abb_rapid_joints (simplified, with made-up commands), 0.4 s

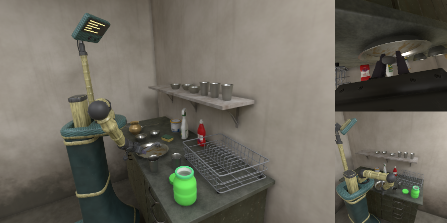R joints 80 76 23 138 104 21 131, 313 -87 52, 49 59 -65, -77 64 0, 24. Torso joints 887. Camera 394 -1236 658, 10 96 -26, 99 -12 -6
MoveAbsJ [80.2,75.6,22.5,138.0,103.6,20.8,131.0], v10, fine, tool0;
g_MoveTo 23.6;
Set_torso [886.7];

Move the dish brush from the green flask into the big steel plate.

MoveAbsJ [79.5,78.1,21.2,136.4,104.6,21.6,129.2], v40, fine, tool0;
g_MoveTo 0.0;
